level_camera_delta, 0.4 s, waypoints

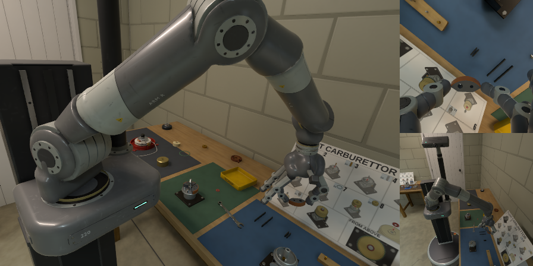R 354 425 558, 12 99 4, -97 11 21, 49, tips 0 -38 176, 30 105 172, 0 34 178, -30 107 171. Base. Camera 1418, 3 37 93, 100 -8 0

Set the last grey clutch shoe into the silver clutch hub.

R412476528512516480485t500506499i500494504m500491498r500501499 B500500500
